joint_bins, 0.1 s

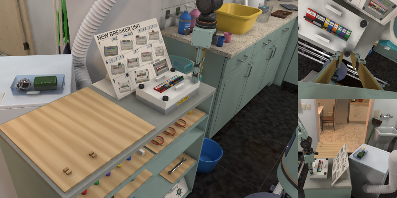R joints -4 31 128 1 21 -16, 612 37 929, 0 0 -100, 33 -94 0, 33. Torso joints 126. Base. Camera 84 1038 1511, 52 -65 -55, -75 -65 6

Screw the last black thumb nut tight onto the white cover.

128 128 127 130 129 95 48 128 128 128 128
